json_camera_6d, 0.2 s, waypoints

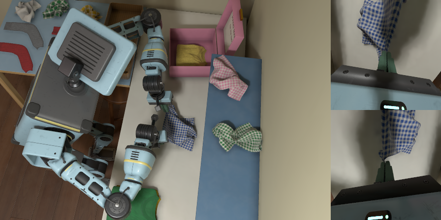R -20 149 1610, 28 27 92, 96 -17 -24, 1. L 3 -3 1677, 28 54 79, -94 0 33, 1. Base. Camera 2399, -1 -44 -90
{"right": {"position": [-0.020, 0.149, 1.610], "rotation": [-0.095, -0.948, 0.303, 0.957, -0.171, -0.236], "gripper": 0.001}, "left": {"position": [0.003, -0.003, 1.677], "rotation": [-0.178, 0.840, -0.513, -0.943, 0.003, 0.332], "gripper": 0.001}, "base": [0.000, 0.000, 0.000]}

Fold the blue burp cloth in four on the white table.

{"right": {"position": [-0.044, 0.158, 1.629], "rotation": [-0.053, -0.949, 0.310, 0.966, -0.128, -0.226], "gripper": 0.001}, "left": {"position": [-0.022, 0.006, 1.699], "rotation": [-0.175, 0.840, -0.514, -0.953, -0.013, 0.303], "gripper": 0.001}, "base": [0.000, 0.000, 0.000]}
